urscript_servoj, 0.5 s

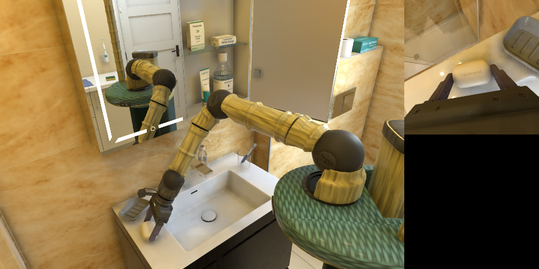R joints 42 81 34 92 60 -7 -130, 627 -99 26, 43 25 -87, 50 -86 0, 85. Torso joints 932. Camera 282 616 809, 16 -87 -46, -99 -15 -5
servoj([0.7295, 1.4204, 0.5999, 1.6062, 1.0539, -0.1179, -2.2773])
rq_move(59)
set_torso([0.932])

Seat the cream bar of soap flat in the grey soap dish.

servoj([0.7228, 1.3945, 0.5902, 1.6205, 1.0633, -0.1083, -2.2676])
rq_move(84)
